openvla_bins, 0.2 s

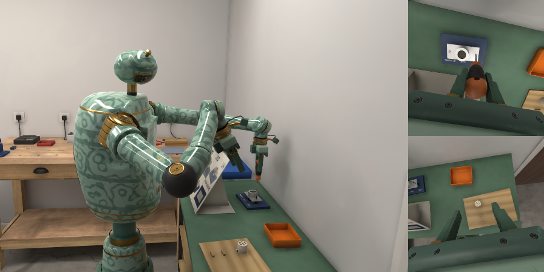R 115 100 1120, 43 85 31, 25 22 -94, 62. L 266 155 1589, -3 97 22, 11 23 -97, 33. Base. Camera 686, 4 -98 -21

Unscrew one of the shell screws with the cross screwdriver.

128 128 128 128 128 128 144 128 128 129 131 44 107 0 128 128 128
